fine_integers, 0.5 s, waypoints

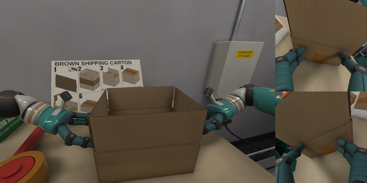R 484 -163 77, -20 90 -39, 91 2 -42, 88, tips 0 -54 145, 12 50 146, -12 52 147. L 459 120 78, 3 -91 -42, -97 -12 20, 89, tips 0 55 146, 12 -51 146, -12 -51 147. Base. Head 0 20. Camera 200 0 302, 94 0 -34, 0 -100 0
48429,-16293,7716,-15912,-12355,-5735,8815,0,-5416,14521,1151,5046,14585,-1152,5171,14665,45891,12012,7779,16690,-12921,8624,8853,0,5454,14564,1151,-5074,14636,-1152,-5144,14691,0,0,0,-12,3499

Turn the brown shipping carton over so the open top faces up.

48383,-16974,6909,-15849,-12494,-5767,8572,0,-5238,14591,1151,4873,14785,-1152,5104,14628,45851,12827,7058,16796,-12977,8806,8141,0,4804,14655,1151,-5089,14734,-1152,-5090,14650,2,0,0,-10,3497
